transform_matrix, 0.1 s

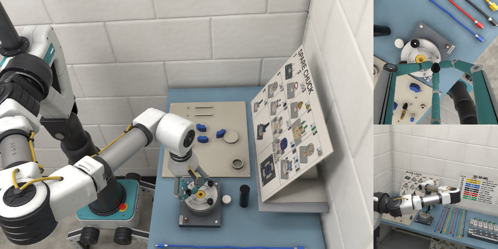R 480 -294 122, 0 0 -100, -100 -6 0, 15, tips 0 -14 199, 12 7 199, -12 7 199. Base. Camera 591 -821 1073, -10 64 -76, 99 5 -9
matrix: 0.061 -0.998 0.003 0.480 -0.998 -0.061 -0.002 -0.294 0.002 -0.003 -1.000 0.122; gripper: 0.015; thumb: 0.000 -0.014 0.199; index: 0.012 0.007 0.199; middle: -0.012 0.007 0.199
base: 0.000 0.000 0.000

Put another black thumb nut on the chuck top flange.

matrix: 0.130 -0.991 0.002 0.483 -0.991 -0.130 -0.001 -0.303 0.001 -0.002 -1.000 0.108; gripper: 0.000; thumb: 0.000 -0.005 0.196; index: -0.001 -0.001 0.194; middle: 0.001 -0.002 0.193
